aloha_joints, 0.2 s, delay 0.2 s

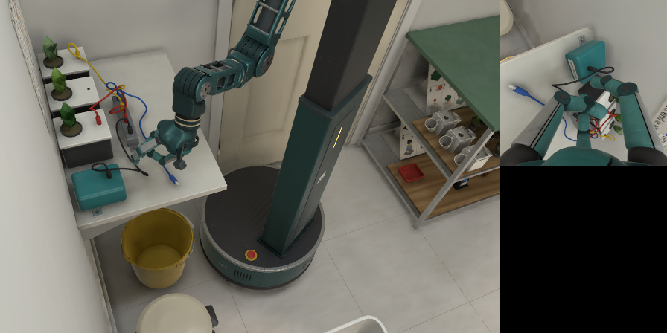R joints -93 22 92 8 -93 72, 109 527 131, 47 52 -72, 80 9 59, 30, tips 0 26 115, 19 11 153, -19 11 153. Torso joints 811. Base. Camera -451 998 1060, 30 -54 -79, -78 -61 12
[-1.626, 0.388, 1.603, 0.137, -1.632, 1.251, 0.20, 0.000, 0.026, 0.115, 0.019, 0.011, 0.153, -0.019, 0.011, 0.153, 0.811, 0.000, 0.000, 0.000]

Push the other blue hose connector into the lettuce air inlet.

[-1.383, 0.278, 1.724, 0.660, -1.671, 1.270, 0.20, 0.000, 0.026, 0.115, 0.019, 0.011, 0.153, -0.018, 0.011, 0.153, 0.811, 0.000, 0.000, 0.000]
